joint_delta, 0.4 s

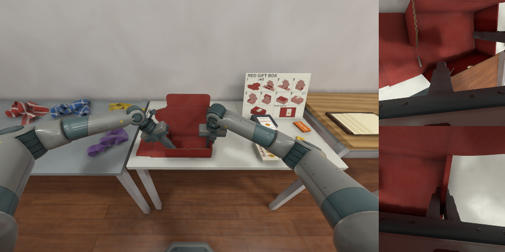R joints 58 25 -66 98 -126 98 -117, 634 -108 818, 16 0 -99, -1 -100 0, 9. L joints 71 42 -85 104 -88 58 -125, 580 88 855, -1 -53 -85, -2 -85 53, 0. Torso joints 706. Base. Head 0 43. Camera 138 1 1436, 72 0 -69, 1 -100 0

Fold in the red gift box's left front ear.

R498499500497501500502491 L497574519489527517411500 B500500500
